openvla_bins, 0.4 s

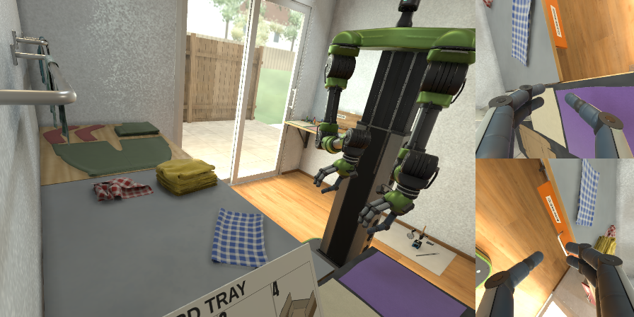R 343 114 1016, -75 66 10, -63 -66 -41, 34, tips 0 -26 145, 12 25 147, -12 25 147. L 409 211 778, -74 66 11, 64 65 41, 30, tips 0 24 146, 12 -23 147, -12 -23 147. Base. Camera 1382, 12 -93 -36

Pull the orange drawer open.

90 140 162 116 99 132 81 128 128 128 128 128 128 128 128 128 128 127 129 128 128 128 61 128 128 128 128 128 128 128 128 128 128 128 128
